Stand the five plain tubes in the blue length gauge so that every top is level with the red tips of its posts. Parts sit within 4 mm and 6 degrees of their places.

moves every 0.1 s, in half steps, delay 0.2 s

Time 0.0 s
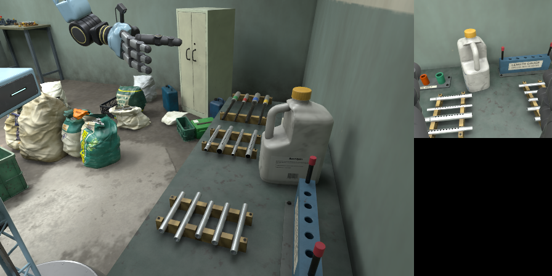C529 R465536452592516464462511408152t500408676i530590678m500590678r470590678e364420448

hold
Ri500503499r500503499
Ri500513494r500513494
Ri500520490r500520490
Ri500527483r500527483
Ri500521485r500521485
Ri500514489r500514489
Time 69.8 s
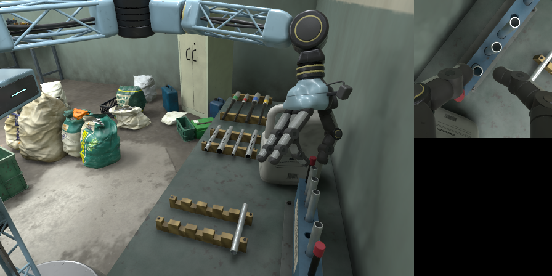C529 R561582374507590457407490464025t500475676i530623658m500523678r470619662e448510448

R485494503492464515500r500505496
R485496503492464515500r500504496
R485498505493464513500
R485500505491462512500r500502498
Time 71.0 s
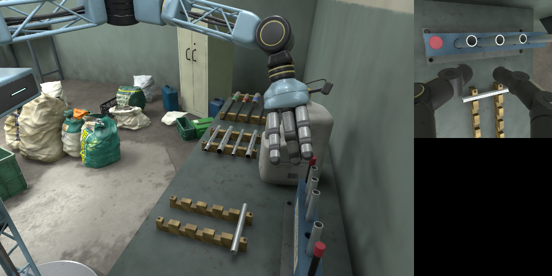C529 R551584377518585451468458415025t500475676i530625657m500523678r470622660e434504462

R474524504489466514500
R474526506488466516500
R472528506486466515500e477506521
R472530506486466515500
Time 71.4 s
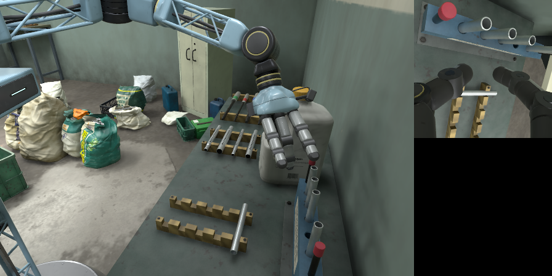C529 R546588378522584450496449414025t500475676i530625657m500523678r470622660e430502466

R470532507486466517500
R470534507486466517500
R470536507486468517500
R469538509485468519500
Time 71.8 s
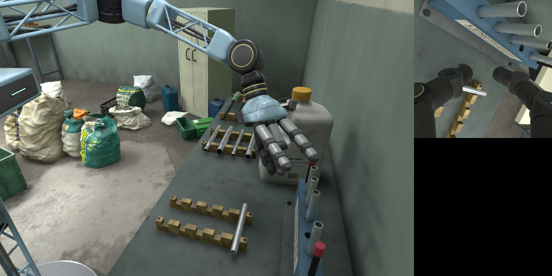C529 R540595379525581447523442422025t500475676i530625657m500523678r470622660e425502470

R470540507485470521500
R468542507485470521500
R468542507484472523500
R468542507484472523500
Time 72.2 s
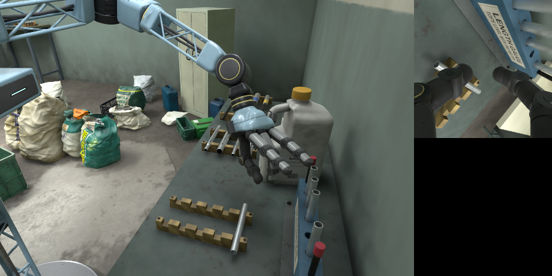C529 R534603381526579445548440436025t500475676i530625657m500523678r470622660e421504473

R470544507484474525500
R472542508485474527500
R474536506485476527500
R476532505488478526500
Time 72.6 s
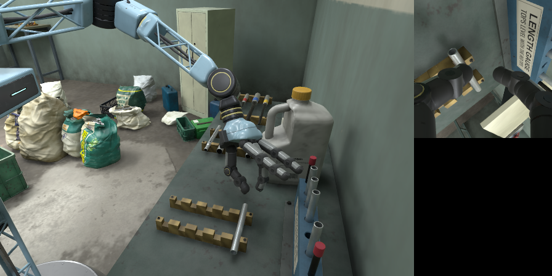C529 R527612382524577441570444455025t500475676i530625657m500523678r470622660e419508475

R483526504491484521500
R489516504494490515500
R496508501498494510500
hold
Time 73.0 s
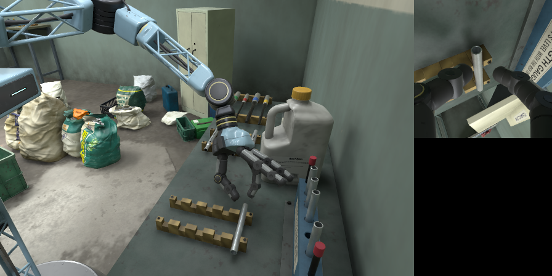C529 R523618384520576438584454470025t500475676i530625657m500523678r470622660e418511475

hold
hold
R501508494
R505520489498500500500
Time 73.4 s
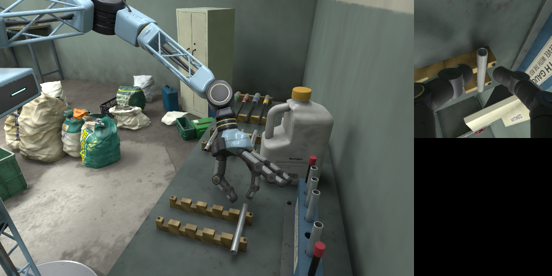C529 R522619384518576438586456472025t500475676i530625657m500523678r470622660e419511475

R509530486
R511534488
R511526490
R508518494t500502500m500498500r500503497
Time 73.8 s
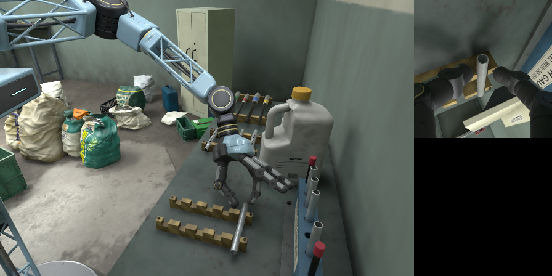C529 R524624381518575437586456473025t500475676i530625657m500523678r470622660e421515474

R503508497t500505500m500495500
R499504496t500505500
Rt500505500m500495500
Rt500505500m500495500
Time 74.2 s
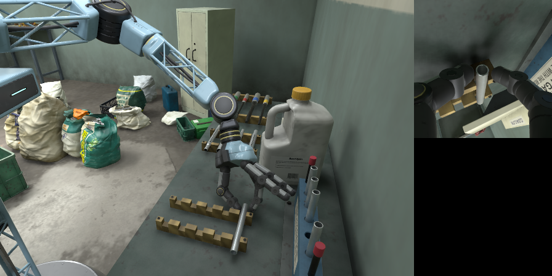C529 R525627380518575437586456473018t500478676i530625657m500519678r470621660e422517473

Rt500501500m500495500
Rt500501499m500499499
R500498500500500498500t500511495i500497503m500484493r500502498
R498496500501500494500t500522490i500493506m500470484r500498501
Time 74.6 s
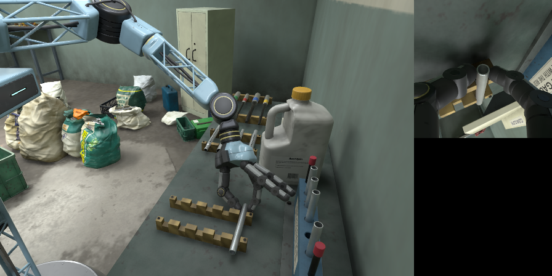C529 R525627380519576437586456473014t500480676i530625657m500516679r470621660e423517473

R498492500503500488500t500528486i500493506m500461477r500495504
R497488497507500479500i500492506r500493505
R497482497509502471500t500526487i500492506r500495504
R495476495510504465500i500492506r500497502
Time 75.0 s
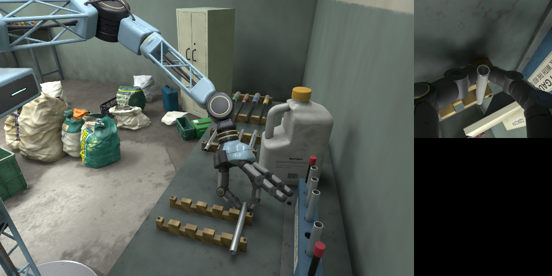C529 R525625380525575439582450471009t500483675i530617663m500515677r470612667e421514474

R493478496509504463500i500492505
R493478494509504461500i500492505r500500499e489452502
R493476494509506461500i500492505r500501499e497450495
R496472493511508463500i500492505
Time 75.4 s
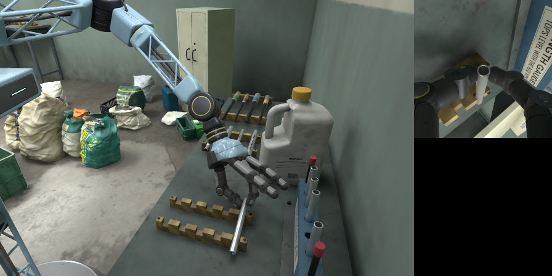C529 R524621380542570443565433465009t500483675i530607670m500515677r470606672e417506476

R494470492511510463500
R494462490512510464500
R494454490514510466500
R497444487516512467500
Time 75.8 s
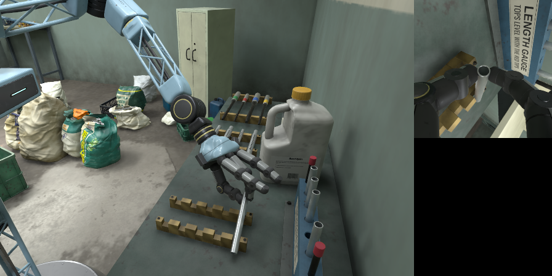C529 R523614378556561445543421456009t500483675i530600675m500515677r470603673e418494473

R497440485518514467500e521414455
R504440484517514469500
R511444478517516471500
R518450473517520473500
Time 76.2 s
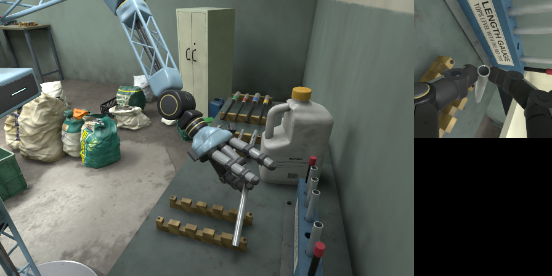C529 R523602376565554446519420443009t500483675i530599675m500515677r470603673e422477464

R523452472517522471500
R528454469518524473500
R528456467518524475500
R530456466518526477500
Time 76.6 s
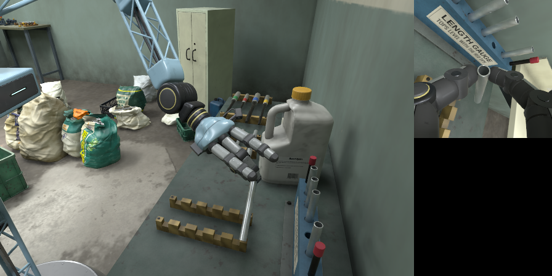C529 R528592370567548443494427432009t500483675i530599675m500515677r470603673e424471460

R530460468518526477500
R530462468517528479500e507504496
R530464468515528479500e511496486
R530466470515530481500e526474461
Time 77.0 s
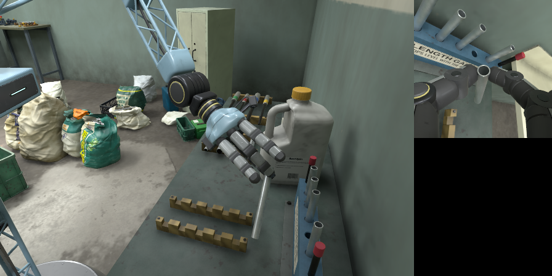C529 R534583363562545436469439427009t500483675i530599675m500515677r470603673e425470458

R528468469514532483500
R527470471516532483500
R527474473514532485500
R526476475514532485500
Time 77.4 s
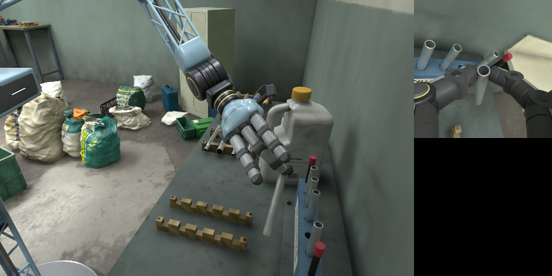C529 R539576356553545428445453431009t500483675i530599675m500515677r470603673e431463448

R524480475514534485500
R524482477514534485500
R523484479512534484500
R521488480512534484500
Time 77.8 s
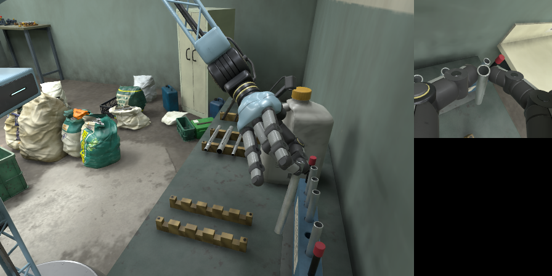C529 R544572351540547421425466443009t500483675i530599675m500515677r470603673e439458435

R519490480511534486500
R519494482509534486500
R518496484510534484500
R518500486510534484500
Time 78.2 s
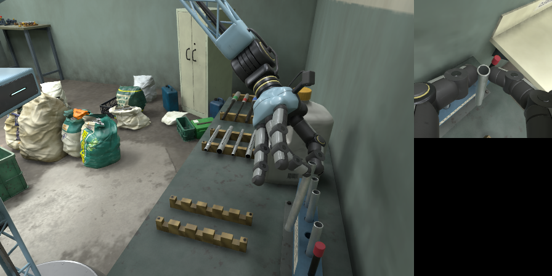C529 R548569346525550417410479461009t500483675i530599675m500515677r470603673e445459426

R516502485509534486500
R513504487509534486500
R513504489507530487500
R508504492506522491500
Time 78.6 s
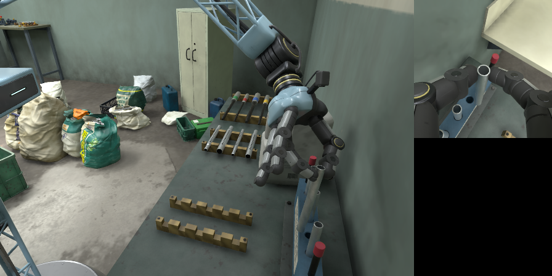C529 R551570344509554416402492484009t500483675i530599675m500515677r470603673e452465419

R506502493504516493500
hold
hold
R500500500
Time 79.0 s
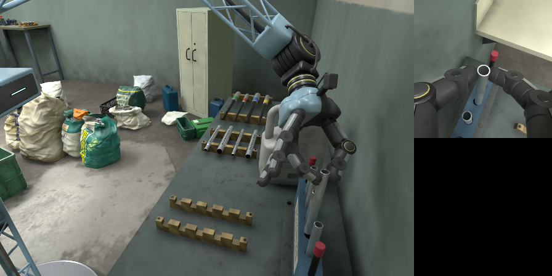C529 R552571342502556417400498496009t500483675i530599675m500515677r470603673e455468415

hold
hold
R500500498
R502500499
R504504499498500501500
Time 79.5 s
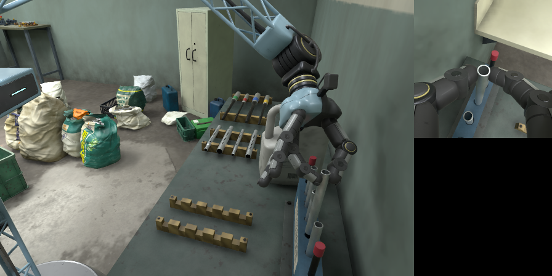C529 R552571342502556417400498496009t500483675i530599675m500515677r470603673e455468415

R504506499
R502508500
R500508500
R498510500
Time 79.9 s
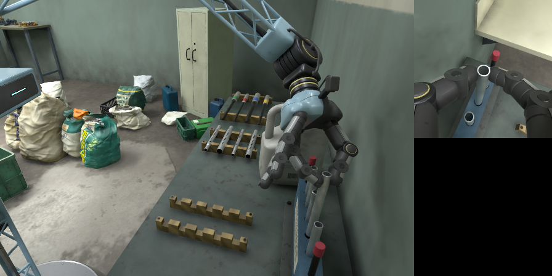C529 R553572342502555416400497496009t500483675i530599675m500515677r470603673e456470415

R500510500
R500508500
R500506500e500508508
hold
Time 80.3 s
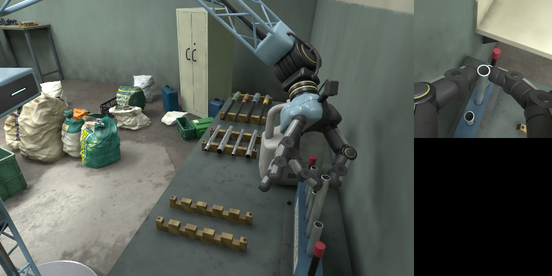C529 R553574342502555416400497496009t500483675i530599675m500515677r470603673e456472415

hold
R500500500
hold
R500502500
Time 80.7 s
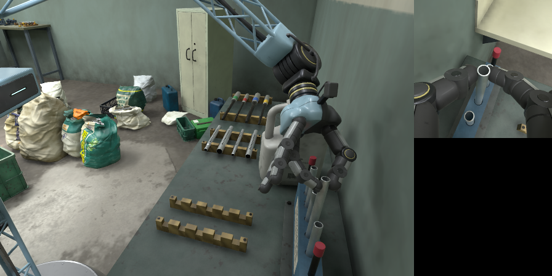C529 R553574342502555416400497496009t500483675i530599675m500515677r470603673e456472416

R500512500
R500524500
R500544500
R500556500
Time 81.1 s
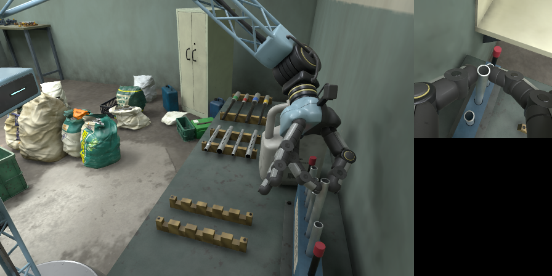C529 R553577342502555416400497496009t500483675i530599675m500515677r470603673e457474416

R498560500
R499552498
R498538500
R500524500
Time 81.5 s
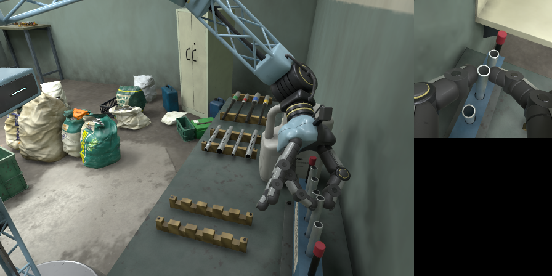C529 R553589342501555416400497496009t500483675i530599675m500515677r470603673e460482416

R500514500
R500508498
R500506500
hold
